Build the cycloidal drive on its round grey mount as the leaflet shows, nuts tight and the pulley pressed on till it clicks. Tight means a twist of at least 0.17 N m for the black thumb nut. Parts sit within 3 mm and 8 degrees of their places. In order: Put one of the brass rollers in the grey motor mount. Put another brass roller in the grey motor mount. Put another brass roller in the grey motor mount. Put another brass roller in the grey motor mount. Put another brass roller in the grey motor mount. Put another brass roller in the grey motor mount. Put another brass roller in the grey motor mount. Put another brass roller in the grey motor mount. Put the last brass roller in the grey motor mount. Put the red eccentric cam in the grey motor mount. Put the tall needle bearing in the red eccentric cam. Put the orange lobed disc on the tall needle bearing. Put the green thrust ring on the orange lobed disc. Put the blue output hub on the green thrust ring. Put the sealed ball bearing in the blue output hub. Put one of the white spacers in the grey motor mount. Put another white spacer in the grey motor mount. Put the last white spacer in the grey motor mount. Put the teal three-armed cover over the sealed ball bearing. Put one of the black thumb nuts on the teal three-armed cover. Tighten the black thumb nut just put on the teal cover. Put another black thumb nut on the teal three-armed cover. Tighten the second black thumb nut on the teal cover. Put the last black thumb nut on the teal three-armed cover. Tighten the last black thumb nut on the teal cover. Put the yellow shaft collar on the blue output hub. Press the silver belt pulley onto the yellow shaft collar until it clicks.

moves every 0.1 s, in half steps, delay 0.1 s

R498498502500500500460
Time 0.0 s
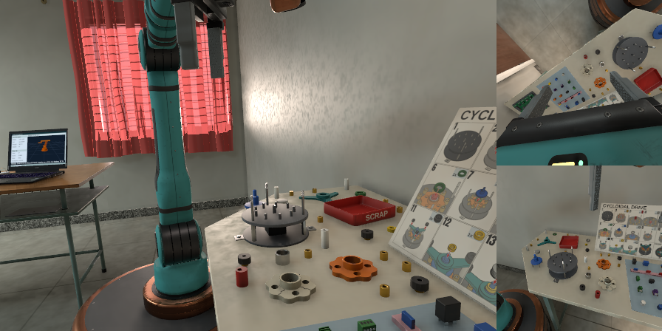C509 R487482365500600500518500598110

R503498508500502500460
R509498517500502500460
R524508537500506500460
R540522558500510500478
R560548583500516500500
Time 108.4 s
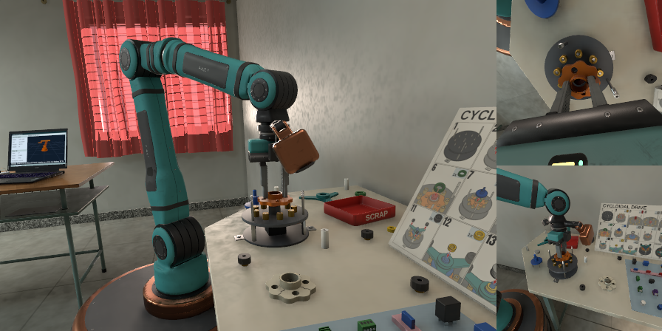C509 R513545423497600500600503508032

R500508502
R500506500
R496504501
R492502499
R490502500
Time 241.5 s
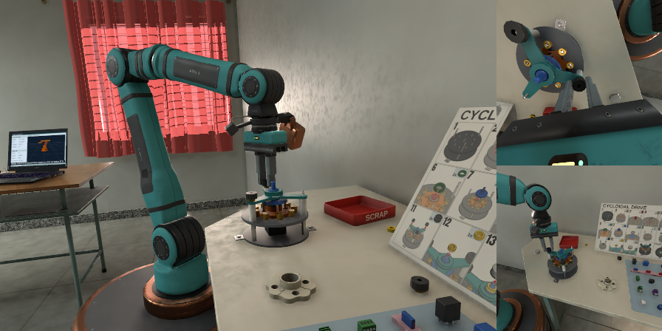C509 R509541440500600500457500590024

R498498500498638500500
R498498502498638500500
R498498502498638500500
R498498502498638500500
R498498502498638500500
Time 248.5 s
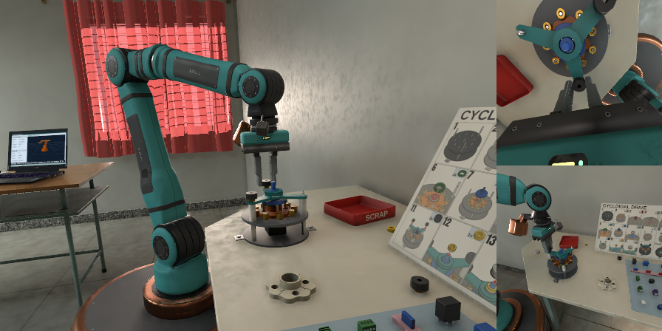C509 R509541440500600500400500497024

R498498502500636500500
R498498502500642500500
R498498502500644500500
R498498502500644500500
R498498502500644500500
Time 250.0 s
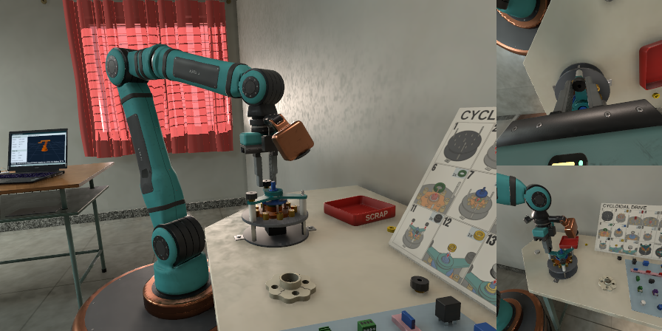C509 R509541440500600500600500508024

R498498502500644500500
R498498502500644500500
R498498502500644500500
R498498502500644500500
R498498502500632500500
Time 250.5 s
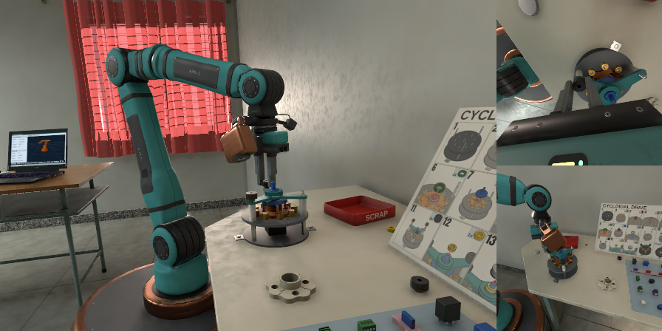C509 R509541440500600500558500418024

R498498502500616500500
R498498502500602500500
R498498502500594500500
R498498502500574500500
R498498502500546500500
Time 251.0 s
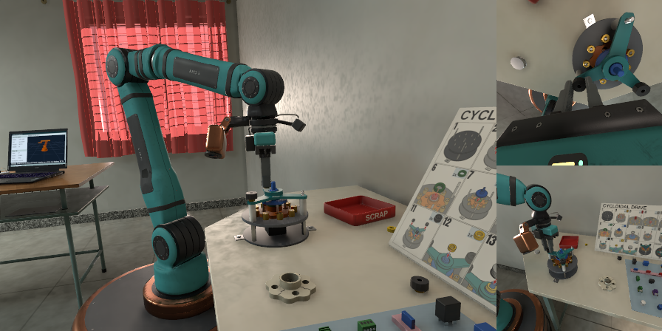C509 R509541440500600500487500401024

hold
R498498502
hold
hold
R498498502500518500500
R498498502500532500500
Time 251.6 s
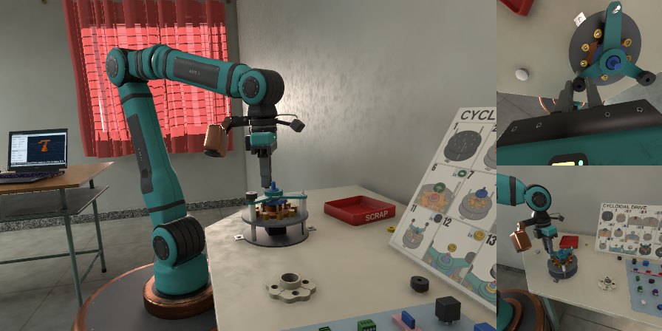C509 R509541440500600500478500402023

R498498502500532500500
hold
hold
hold
hold
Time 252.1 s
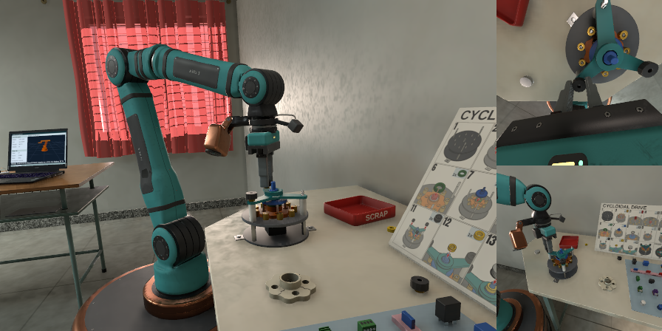C509 R509541440500600500465500406023

R498498502500502500510
R498498502500502500507
hold
hold
hold
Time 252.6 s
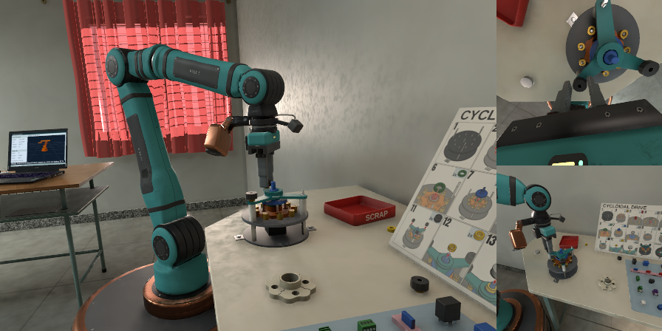C509 R509541440500600500464500407030

hold
hold
hold
R498498498
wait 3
R498486500
R498472498
R505454491500492500500
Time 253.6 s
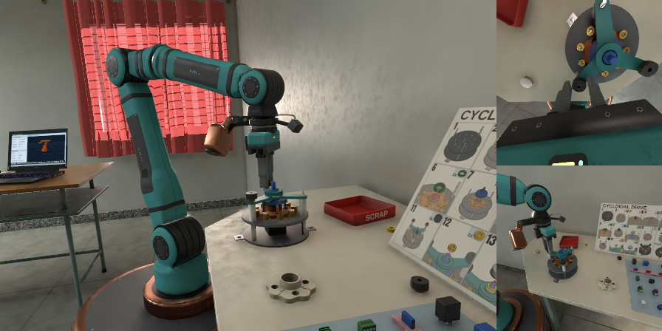C509 R509541440500600500464500407030

R513444478500482500500
R529454453500462500500
R545472428500444500513
R564490398500422500500
R579496377500408500500
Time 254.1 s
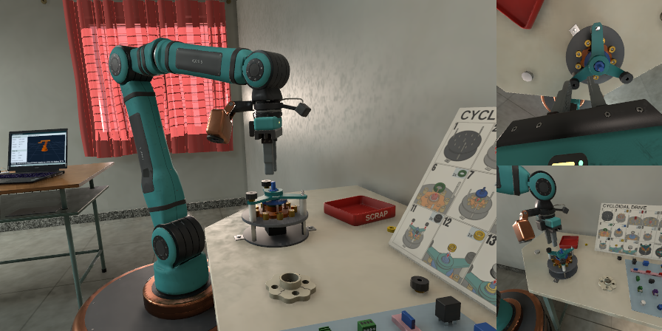C509 R515532431499600500486500401043

R587498364500400500500
R588500360500398500500
R588502358498396498500
R590508357498396498500
R590526357498396498500
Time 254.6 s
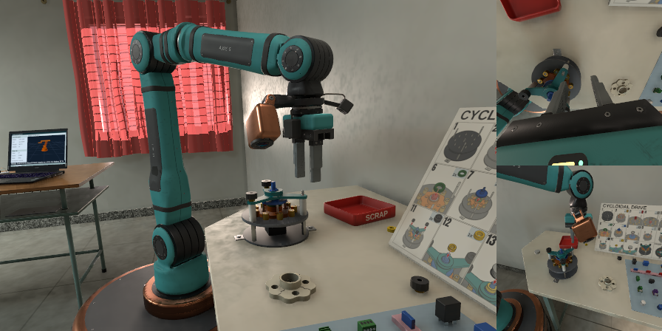C509 R533532403499600501556501417043

R592550357500396498500
R592580359500396498500
R589600362498398498500
R579606376498406498500
R568598396498418498500
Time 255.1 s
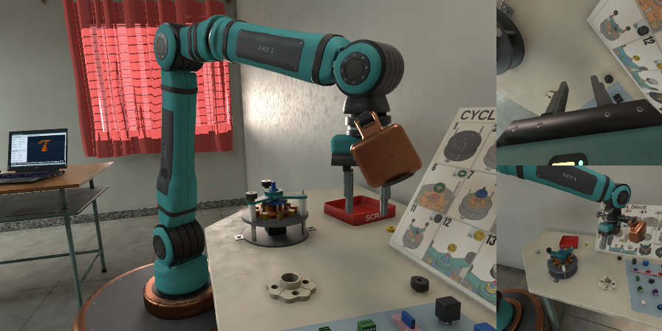C509 R552546373499600501598501478043

R550574423498440498500
R534550450498460498500
R516524475498478498500
hold
hold
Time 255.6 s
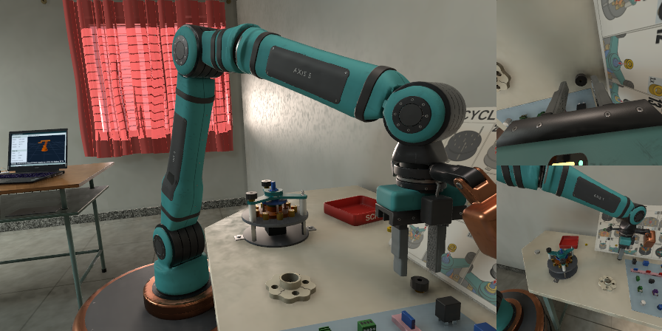C509 R561560360499600500599501515043

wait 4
R500496502
hold
hold
R500506502
R500516502
R500526502
